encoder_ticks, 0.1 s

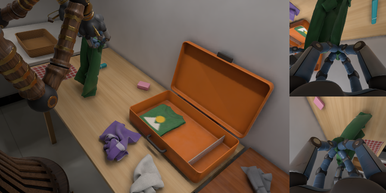R joints -12 16 -14 129 8 -114 -95, 594 19 360, 41 27 -87, -60 80 -3, 11, tips 0 -16 175, 12 0 173, -2 15 174, -13 -2 173. L joints 66 40 -84 136 41 -98 -12, 589 152 359, 42 -26 -87, -36 83 -43, 8, tips 0 15 176, 14 2 174, 2 -12 174, -12 1 174. Torso joints 502. Base. Camera 101 -931 850, 52 59 -61, 79 -61 8
1911,2225,1887,3514,2139,750,965,11,0,-16,175,12,0,173,-2,15,174,-13,-2,173,2794,2507,1090,3594,2518,930,1907,8,0,15,176,14,2,174,2,-12,174,-12,1,174,502,0,0,2048

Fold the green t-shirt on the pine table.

1914,2224,1884,3514,2139,750,966,0,0,-1,166,-7,0,160,0,-6,160,7,0,160,2794,2507,1090,3592,2518,931,1906,0,0,-1,165,-8,0,159,0,10,159,10,0,160,527,0,0,2048
